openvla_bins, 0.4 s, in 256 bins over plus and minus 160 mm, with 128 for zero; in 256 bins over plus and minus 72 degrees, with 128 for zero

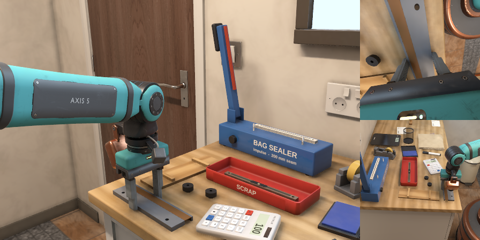R -77 175 814, 3 96 29, -74 22 -63, 57. Base. Camera 417, -4 -96 -29

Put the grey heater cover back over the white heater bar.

128 79 114 128 128 128 110 128 128 128
